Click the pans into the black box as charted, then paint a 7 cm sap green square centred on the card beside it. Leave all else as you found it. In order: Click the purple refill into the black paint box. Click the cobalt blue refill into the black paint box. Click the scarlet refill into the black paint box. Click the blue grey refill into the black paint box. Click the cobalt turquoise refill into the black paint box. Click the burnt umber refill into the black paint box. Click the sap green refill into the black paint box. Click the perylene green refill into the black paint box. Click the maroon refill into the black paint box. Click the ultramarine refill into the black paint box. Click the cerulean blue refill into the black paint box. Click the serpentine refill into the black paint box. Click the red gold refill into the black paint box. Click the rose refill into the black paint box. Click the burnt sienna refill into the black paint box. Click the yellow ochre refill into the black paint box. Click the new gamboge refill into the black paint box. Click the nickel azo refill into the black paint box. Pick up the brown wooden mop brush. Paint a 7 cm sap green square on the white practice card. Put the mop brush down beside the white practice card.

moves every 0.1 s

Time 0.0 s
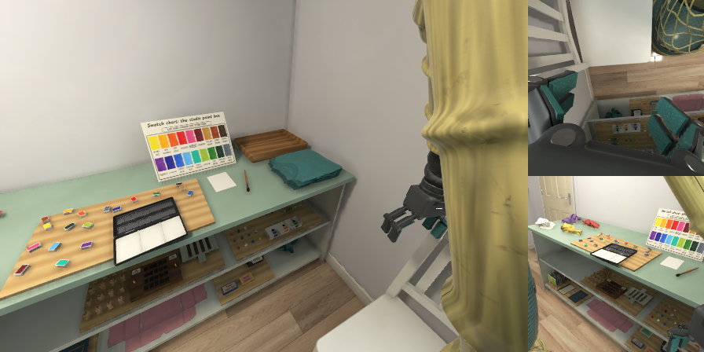C534 R602607339500600500401500490112e528466293 E495533

hold
E510501
E536503
E568506
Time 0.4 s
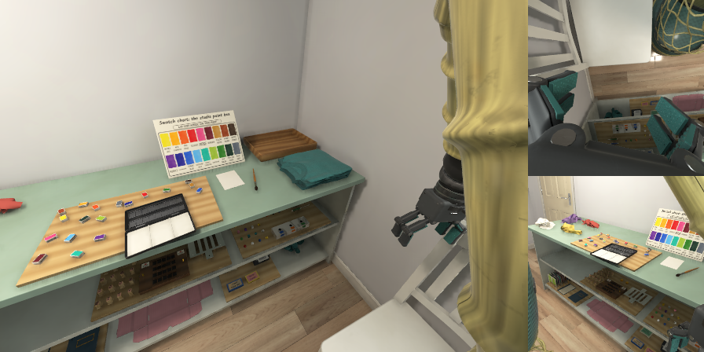C534 R611607331500600500400499498112e534466291 E499534

E592508
E597508
E580507
E549504
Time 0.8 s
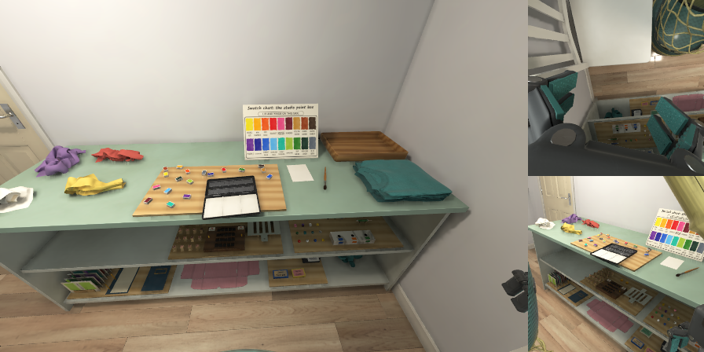C536 R640606288499600500405499532112e554465277 E519536

hold
hold
hold
hold
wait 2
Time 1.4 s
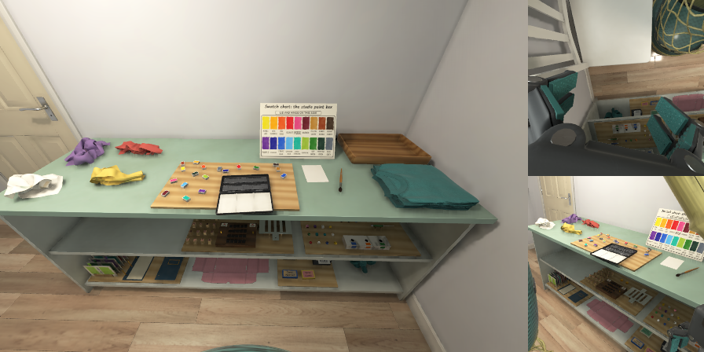C536 R644606277499600500408499540112e558465273 E524536

R500493500
R500485500
R499474500
R499468500e483489478
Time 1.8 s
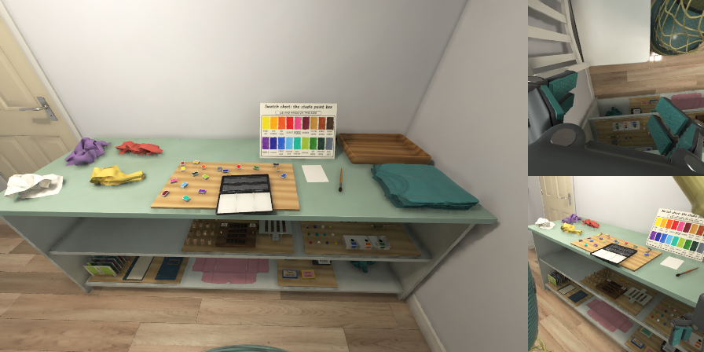C536 R644598277500600500408500540112e553464270 E524536

R500472500e487489478
R500481499500500500500e490495489
R500491501e494499497
Re498500500
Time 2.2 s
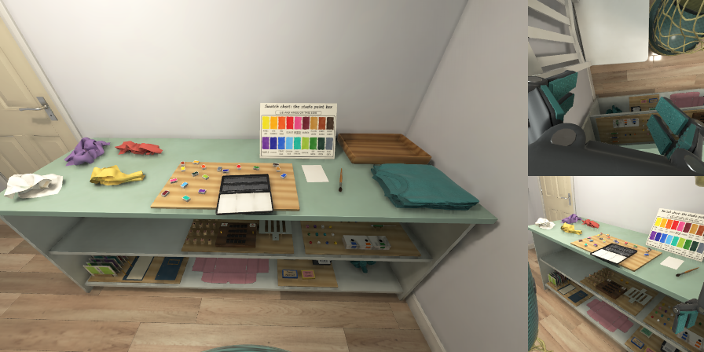C536 R644591277500600500408500540112e549461264 E524536

hold
hold
Re503497494
Re508492484
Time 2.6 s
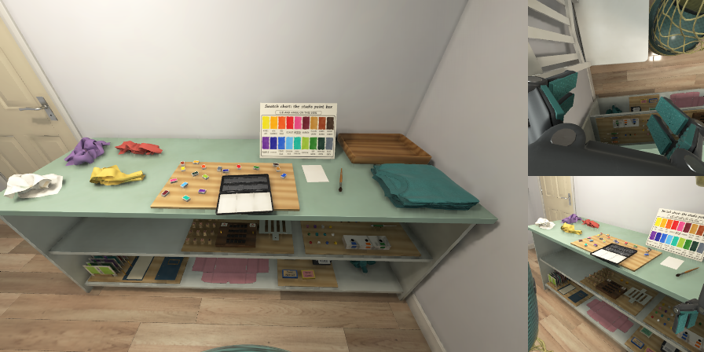C536 R644591277500600500408500540112e549461263 E524536

Re512490478
Re510491480
hold
hold
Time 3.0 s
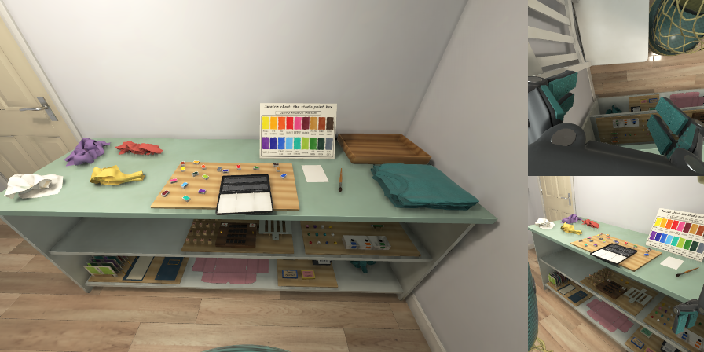C536 R644591277500600500408500540112e553457256 E524536

hold
B500500503
B501500510
B503500518
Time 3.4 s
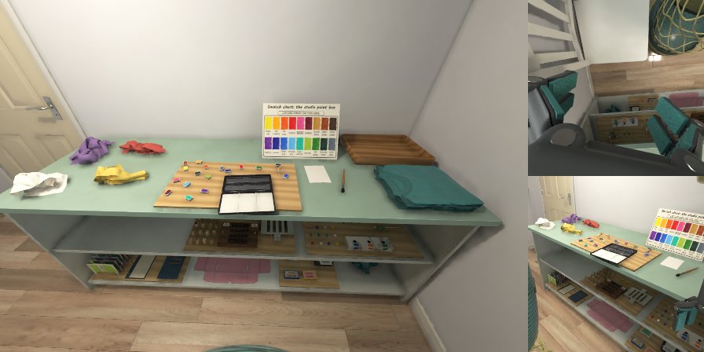C536 R644591277500600500408500540112e553457256 E524536

B504500526
R499500501 B505500534
R499500501 B506500542
B507500549
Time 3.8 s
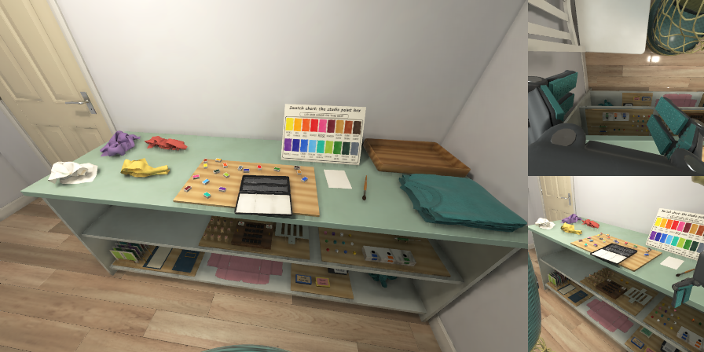C536 R644591277500600500408500540112e553457255 E524536

B508500555
B509501561
B509501566
R499499501 B510501570
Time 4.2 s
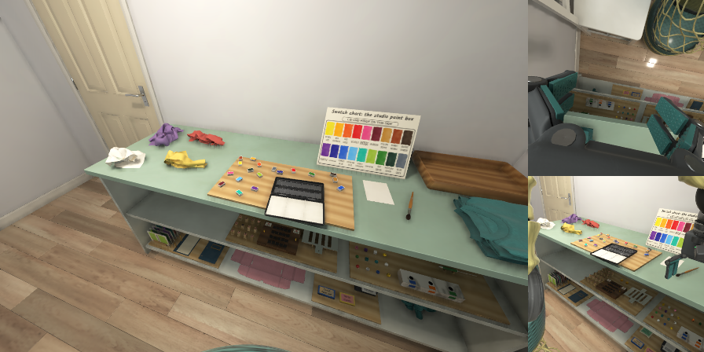C536 R644591277500600500408500540112e554458254 E524536

B511501574
B511501578
R499500501 B511501580
B512501582
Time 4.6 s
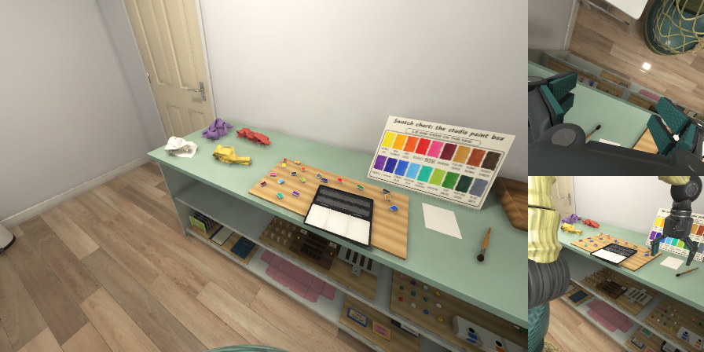C536 R644591277500600500408500540112e554458254 E524536

B512501581
B512501581
B511501581
B511501579
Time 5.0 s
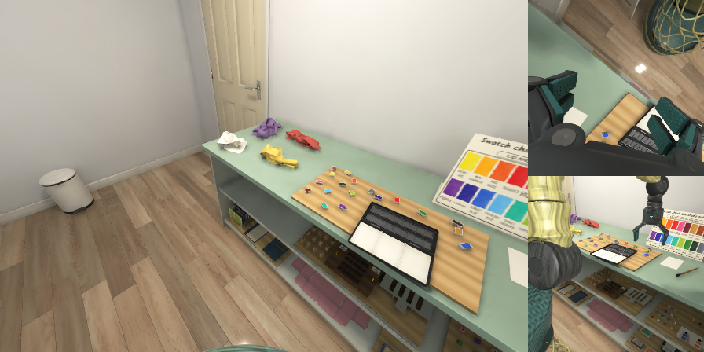C536 R644591277500600500408500540112e553458254 E524536

B511501576
B510501572
B510501568
B509501563
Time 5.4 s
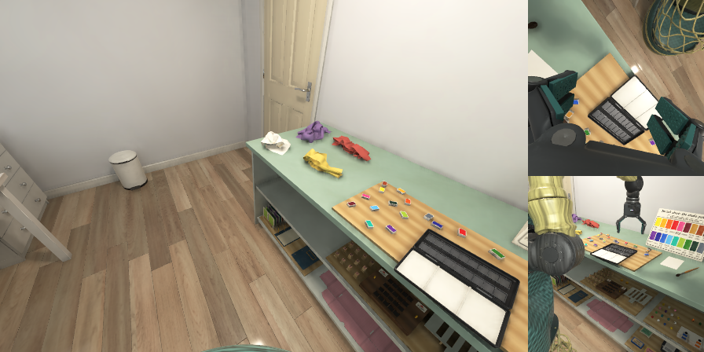C536 R644591277500600500408500540112e553458255 E524536

B508501557
R500500499 B507501550
B506501544
B505501537
